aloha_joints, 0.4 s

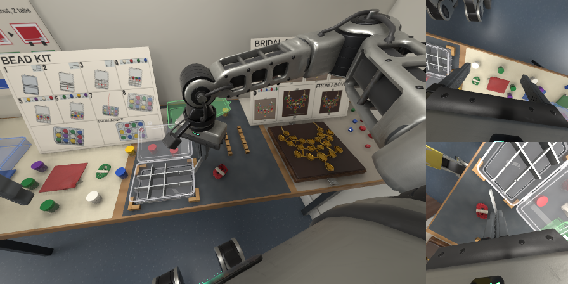R joints 95 37 -102 117 -91 80 -52, 369 -111 78, 1 0 -100, 74 67 0, 2. L joints 125 70 -116 124 -77 89 -140, 350 283 172, 0 0 -100, 19 98 0, 110. Torso joints 316. Base. Head -23 49. Camera 112 -31 436, 61 -26 -75, -39 -92 0
[2.176, 1.217, -2.031, 2.157, -1.340, 1.556, -2.446, 1.00, 1.657, 0.648, -1.781, 2.049, -1.589, 1.399, -0.911, 0.02, 0.316, 0.000, 0.000, 0.000, -0.404, 0.849]

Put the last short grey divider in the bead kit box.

[2.176, 1.217, -2.031, 2.157, -1.340, 1.556, -2.447, 1.00, 1.642, 0.500, -1.760, 1.999, -1.584, 1.405, -1.119, 0.00, 0.316, 0.000, 0.000, 0.000, -0.404, 0.849]
